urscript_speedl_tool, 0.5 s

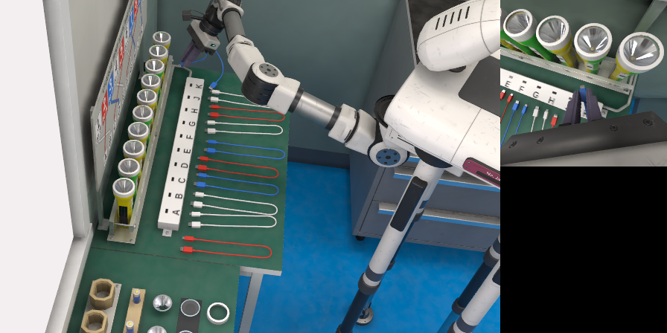R -33 1367 1605, -48 85 -23, -44 -1 90, 11. Base. Camera 2285, 9 75 66, 99 -12 0

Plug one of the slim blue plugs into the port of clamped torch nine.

speedl(in_tool([0.022, -0.006, 0.033, -0.51, 0.11, 0.79]), a=5)
rq_move(255)
set_base([0.000, 0.000, 0.000])
